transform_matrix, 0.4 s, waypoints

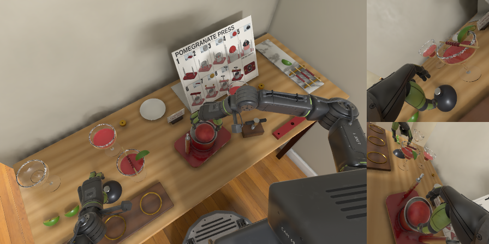R 472 -17 139, 0 5 -100, 50 87 5, 72, tips 15 3 124, 24 91 125, 6 91 126, -10 41 58, -22 41 52. L 385 414 96, 26 3 -96, -96 -5 -26, 59, tips 15 -9 124, 24 -83 125, 6 -83 126, -10 -40 66, -21 -39 60. Base. Camera 96 190 915, 48 -15 -87, -33 -94 -2
right matrix: -0.866 0.499 0.004 0.472 0.499 0.865 0.051 -0.017 0.022 0.046 -0.999 0.139; gripper: 0.072; thumb: 0.015 0.003 0.124; index: 0.024 0.091 0.125; middle: 0.006 0.091 0.126; ring: -0.010 0.041 0.058; little: -0.022 0.041 0.052
left matrix: 0.060 -0.963 0.261 0.385 -0.998 -0.055 0.027 0.414 -0.012 -0.262 -0.965 0.096; gripper: 0.059; thumb: 0.015 -0.009 0.124; index: 0.024 -0.083 0.125; middle: 0.006 -0.083 0.126; ring: -0.010 -0.040 0.066; little: -0.021 -0.039 0.060
base: 0.000 0.000 0.000

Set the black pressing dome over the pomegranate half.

right matrix: -0.822 0.566 0.069 0.442 0.569 0.821 0.052 -0.049 -0.028 0.082 -0.996 0.192; thumb: 0.015 0.004 0.124; middle: 0.006 0.090 0.126; ring: -0.010 0.040 0.065; little: -0.021 0.039 0.059
left matrix: 0.060 -0.963 0.261 0.385 -0.998 -0.055 0.027 0.414 -0.012 -0.263 -0.965 0.096; gripper: 0.052; thumb: 0.015 -0.012 0.124; index: 0.024 -0.082 0.125; middle: 0.006 -0.081 0.125
